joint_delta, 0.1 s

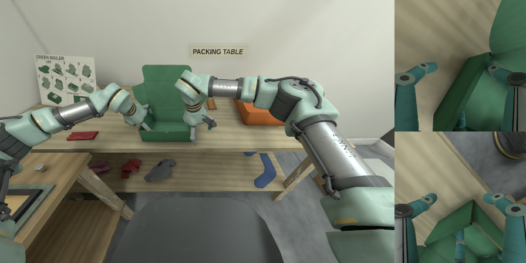R joints 99 9 -94 85 -130 111 114, 551 -2 56, 20 -10 -97, -26 95 -16, 96, tips 0 -57 147, 49 28 146, -48 28 147. L joints 87 48 -84 101 -142 87 7, 627 261 46, 53 -3 -85, 78 -37 50, 96, tips 0 56 146, 48 -28 146, -49 -28 147. Torso joints 195. Base. Head 0 42. Camera 110 2 457, 74 0 -67, 0 -100 0

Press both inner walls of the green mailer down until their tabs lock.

R531491507482520520477491t500506500i495497500m504498500 L503499499506498505505499t500499499i500500500m500500500 B500500500 E501500
